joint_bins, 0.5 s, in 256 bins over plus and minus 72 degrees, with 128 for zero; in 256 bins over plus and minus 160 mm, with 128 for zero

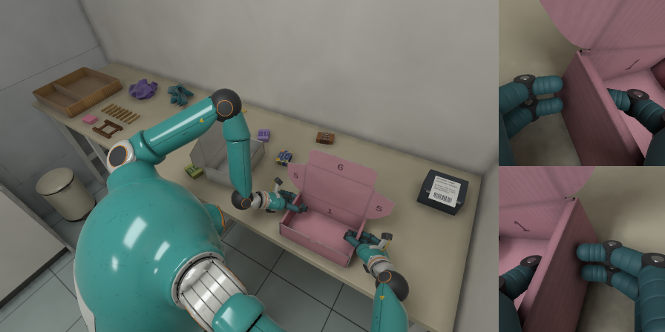R joints 26 79 -22 105 -58 28 -122, 524 -282 36, 55 68 -49, 59 -73 -35, 10, tips 0 -22 130, 12 4 128, -12 6 129. L joints 137 11 -133 122 -160 71 90, 471 -68 41, 81 -34 -49, -16 -92 36, 35, tips 0 27 129, 12 -25 130, -12 -26 130. Torso joints 438. Base. Camera 19 -471 855, 38 59 -71, 78 -61 -10

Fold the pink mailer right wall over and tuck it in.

129 134 128 132 128 127 134 31 128 118 131 128 132 128 128 135 129 128 128 128 129 128 129 128 72 128 128 128 128 128 128 128 128 128 128 128 128 128
